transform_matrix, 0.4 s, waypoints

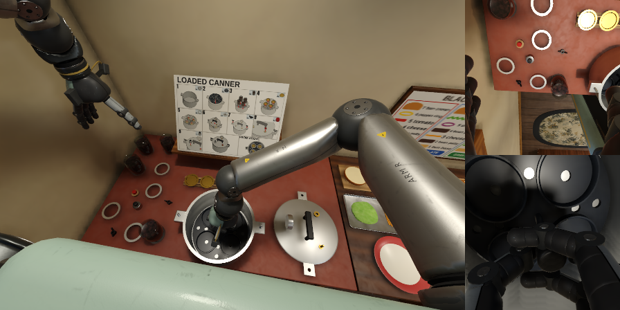R 312 87 908, 1 14 -99, 6 99 14, 4, tips 0 -8 145, 23 -18 124, 0 14 143, -23 -15 123. L 461 426 1223, 0 0 -100, 0 -100 0, 126, tips 0 76 145, 23 -74 147, 0 -74 147, -23 -74 147. Base. Camera 128 15 1587, 59 9 -80, 16 -99 0
right matrix: -0.998 0.058 0.009 0.312 0.059 0.988 0.144 0.087 0.000 0.144 -0.990 0.908; gripper: 0.004; thumb: 0.000 -0.008 0.145; index: 0.023 -0.018 0.124; middle: 0.000 0.014 0.143; ring: -0.023 -0.015 0.123
left matrix: 1.000 0.000 -0.002 0.461 0.000 -1.000 -0.002 0.426 -0.002 0.002 -1.000 1.223; gripper: 0.126; thumb: 0.000 0.076 0.145; index: 0.023 -0.074 0.147; middle: 0.000 -0.074 0.147; ring: -0.023 -0.074 0.147
base: 0.000 0.000 0.000

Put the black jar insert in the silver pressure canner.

right matrix: -0.998 0.059 0.004 0.312 0.059 0.988 0.144 0.085 0.005 0.144 -0.990 0.908; gripper: 0.000; thumb: 0.000 -0.001 0.139; index: 0.023 -0.017 0.124; middle: 0.000 0.004 0.139; ring: -0.023 -0.015 0.122
base: 0.000 0.000 -0.001
